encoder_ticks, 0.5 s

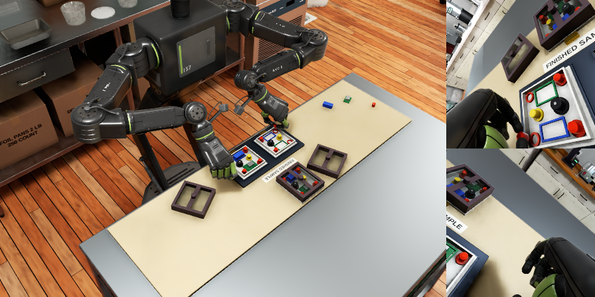R joints 94 57 -99 126 -128 72 -105, 460 -196 82, 1 0 -100, 100 2 1, 18, tips 17 24 107, 17 70 107, 7 44 74, -10 41 64, -22 40 58. L joints 85 24 -96 123 54 -116 109, 397 111 55, -9 26 -96, -94 -35 -1, 1, tips 18 -34 106, 18 -57 108, 6 -44 65, -10 -42 58, -22 -41 53. Torso joints 440. Base. Camera 1146 -780 1122, -53 45 -72, 65 76 0
3116,2699,922,3483,589,2865,857,18,17,24,107,17,70,107,7,44,74,-10,41,64,-22,40,58,3018,2321,955,3444,2667,731,3290,1,18,-34,106,18,-57,108,6,-44,65,-10,-42,58,-22,-41,53,440,0,0,2048

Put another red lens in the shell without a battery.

3120,2701,924,3483,598,2866,851,20,17,20,110,16,76,110,6,45,79,-10,40,68,-21,39,59,3027,2321,953,3445,2677,734,3292,0,18,-37,105,19,-53,106,6,-44,65,-10,-42,58,-21,-41,53,437,0,0,2048
